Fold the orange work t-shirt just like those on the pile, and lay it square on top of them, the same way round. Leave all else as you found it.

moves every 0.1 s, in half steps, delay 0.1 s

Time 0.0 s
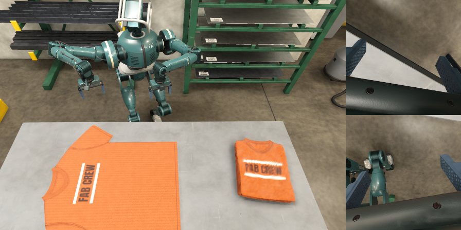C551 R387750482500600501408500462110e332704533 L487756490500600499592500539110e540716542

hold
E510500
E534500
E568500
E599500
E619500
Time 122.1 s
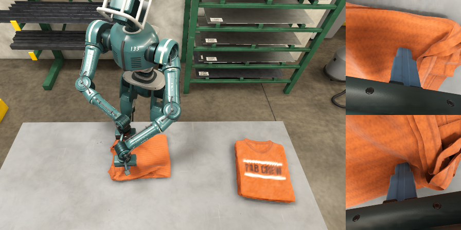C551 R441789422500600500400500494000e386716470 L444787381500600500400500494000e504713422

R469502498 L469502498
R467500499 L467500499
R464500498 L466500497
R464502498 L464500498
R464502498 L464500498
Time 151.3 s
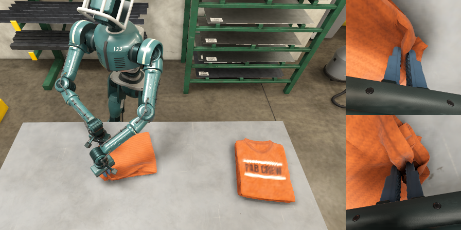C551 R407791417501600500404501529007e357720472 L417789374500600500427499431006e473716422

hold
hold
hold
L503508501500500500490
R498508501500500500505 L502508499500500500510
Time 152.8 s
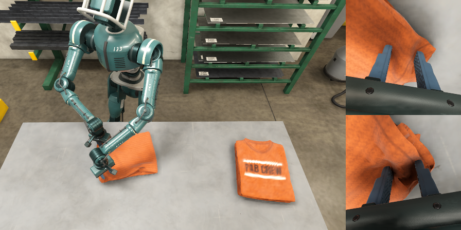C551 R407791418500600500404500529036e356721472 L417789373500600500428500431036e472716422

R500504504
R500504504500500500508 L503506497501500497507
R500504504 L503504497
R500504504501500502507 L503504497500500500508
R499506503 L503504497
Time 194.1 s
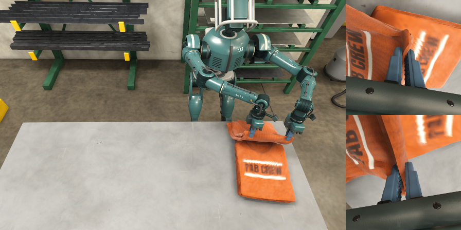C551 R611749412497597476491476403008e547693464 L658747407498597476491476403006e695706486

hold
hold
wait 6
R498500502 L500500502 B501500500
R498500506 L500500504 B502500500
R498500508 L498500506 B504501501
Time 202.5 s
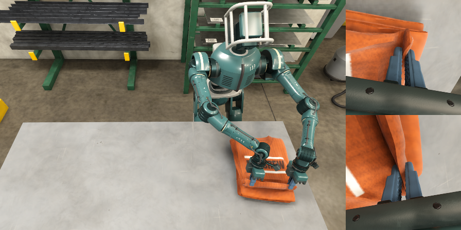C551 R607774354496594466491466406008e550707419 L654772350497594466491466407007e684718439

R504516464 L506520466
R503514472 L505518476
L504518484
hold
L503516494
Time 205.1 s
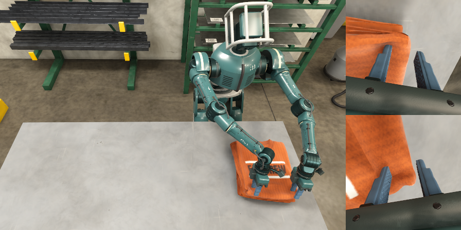C551 R608769346496592462492462408040e558706420 L655768342497593463492463407036e675715435

R504436535508500499526 L502436532506500501532
R505434549508500501500 L505432547508500499500
R505432561508500501527 L506430559510500499531e552466522
R505436565508500499500e466452500 L505432565510500499500e554466522
R505442563510500499527 L505442563510500501531
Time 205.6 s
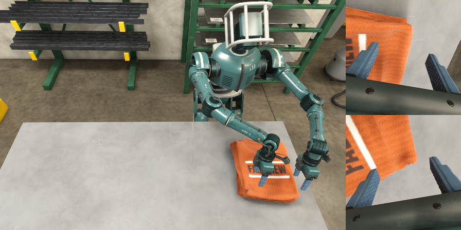C551 R609752356496594467492467406083e550696419 L656750352498595468492468406079e686708439

R502458551510500499500 L503456549510502501500
R504472535508500499500 L502472532508502499500
R502488518 L500488516506500499500
L501496506
R500500500502500500500
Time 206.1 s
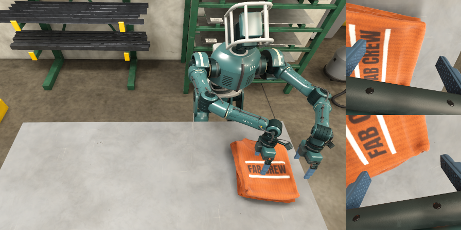C551 R610741367497596473491473404110e545689420 L657739363498597474491474404110e693703442

hold
hold
R497502508492496501494 L500502498500500500490
R490504519486492500487 L498506496498500500480
R482506534484490498500 L499510494
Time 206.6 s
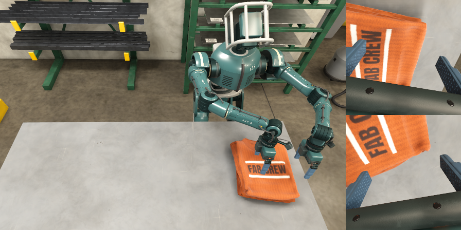C551 R610741368497596472492472404104e544689420 L657739363498597475491475404107e693703442

R474508549484492498494 L499512492500500500482
R469512563484492500500e433484509 L499516490500500502500
R464514574484492500493 L499522488498500502489
R463516582484490500500 L498524486
R460518588484490500494 L498526484500500500489
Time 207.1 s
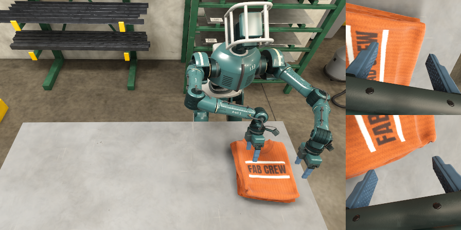C551 R603743382501590457500457410084e528686421 L657743360497596474491473404071e692705441

R460520588484492500500 L498526482
R462520586484492500493 L500528482498500500489
R467522583486490500500e477494510 L498530482
R472522575486490502494e490500503 L498532482498500500489
R479524564484492502500e504506496 L498530482
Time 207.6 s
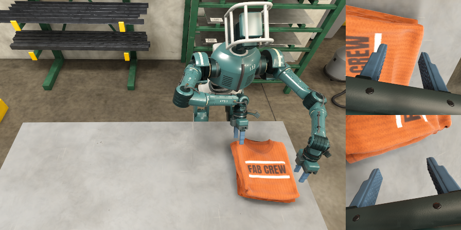C551 R593748404507582443507443418071e516685424 L657751356497596473491473404050e688708439

R486528553484492500496 L498528482498500500488
R493536542486492498500 L500528482
R498546534490492499497 L498526482498500500488
R503562530490494499500 L498524484
R505572529490494499496 L500522486498500500489
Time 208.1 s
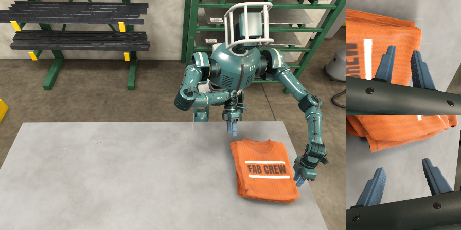C551 R590755417511574433512432427058e520690422 L656758351497596472491472404025e683711437

R505574527490494499500e544556483 L501518490
R504568523490492499496e545552491 L499514492500500500489
R504552515490492499500 L497510494
R503536508492494499500 L499506494498500502500
R502518504494496499500
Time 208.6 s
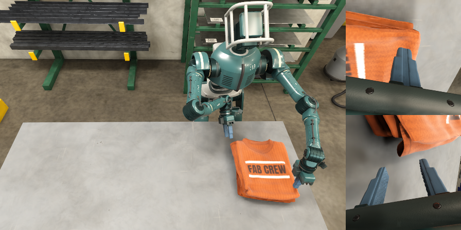C551 R591773424517567428515426435050e531704418 L656762348497596472491471405000e679713436

L502500500
R500500502
hold
R502502498 L500502500
R505508490 L500506500
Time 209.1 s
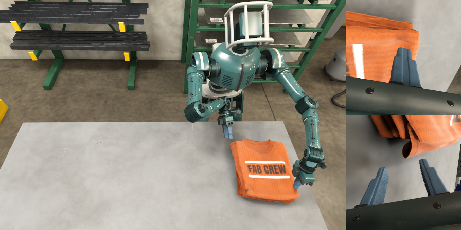C551 R591776425519564426516423438050e532707418 L656763348497595470491470405000e680713436

R506514481 L500514500
R509518471 L500524500
R512518465502500500497 L500532500
R510512465502500500497 L500532500
R508504465 L500526500
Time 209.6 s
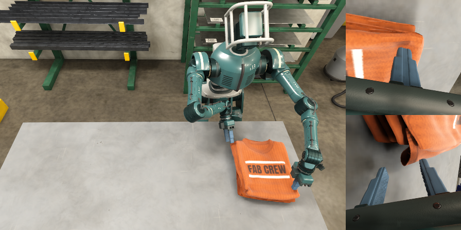C551 R593780420519564426517423438048e531707418 L656768348497596471491470405000e679716436

R507502471e496486500 L498520502
R507500477500500498488 L498516500
L500514500
R500498496500500500490 L500510500
R500498500498500500490 L500508500
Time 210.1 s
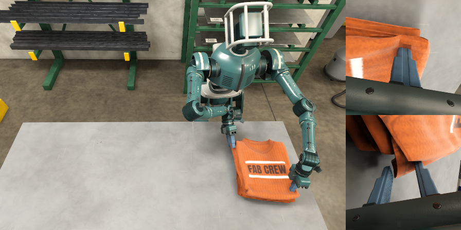C551 R595780413519565426516424437035e530705418 L656773348497595470491470405000e678718437

R500498500498500500490 L500508500
R500498500500500500490
R500498500502500500491
R500498500500500500495
R500498500500500500503
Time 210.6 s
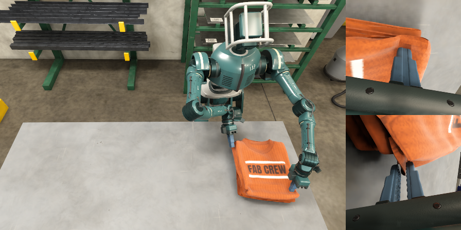C551 R595780413519564426516423438008e530704418 L656774348497595470491470405000e678719437

hold
R500500498500500500494
R500500498500500500494
R500500498500500500494
R500500500
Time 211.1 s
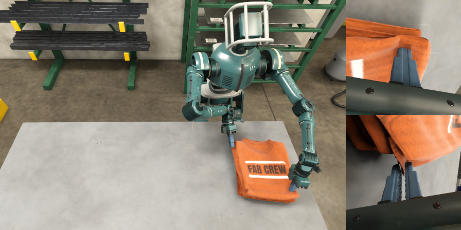C551 R595780413519564426516423438007e530704418 L656774348497595470491470405000e678719437

hold
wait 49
R502500500500502500500
R504498502
R509496507500504500500
R511494511
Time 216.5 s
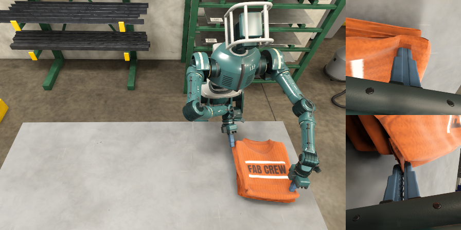C551 R595779413519564425515423438004e530705418 L656774348497595470491470405000e678719437

R513494511500504500500
R515492512
R515492512500504500500
R513494509
R509496507500504500500
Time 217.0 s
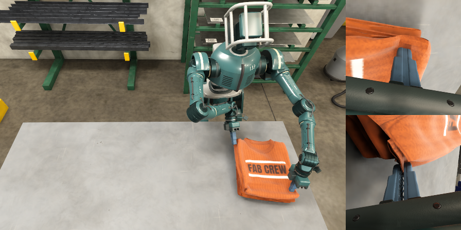C551 R598777416516564425513423437004e535706418 L656774348497595470491470405000e678719437

R506496505
hold
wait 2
R502498498500500500511
R503496494500500500526
R503492492
